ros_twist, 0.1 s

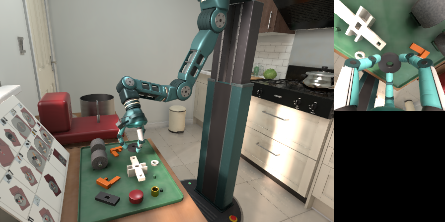R 492 27 60, 0 1 -100, -3 -100 -1, 49, tips 0 -32 152, 29 17 152, -29 17 152. Base. Camera 824 664 445, -58 -75 -31, -80 60 4

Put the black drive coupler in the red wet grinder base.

twist: {linear: {x: -0.003, y: -0.030, z: 0.100}, angular: {x: -0.03, y: -0.18, z: -0.09}}
gripper: {position: 0.034}
thumb: {thumb_x: 0.000, thumb_y: 0.000, thumb_z: 0.000}
index: {index_x: 0.000, index_y: 0.000, index_z: 0.000}
middle: {middle_x: 0.000, middle_y: 0.000, middle_z: 0.000}
cmd_vel: {linear: {x: 0.000, y: 0.000}, angular: {z: 0.00}}
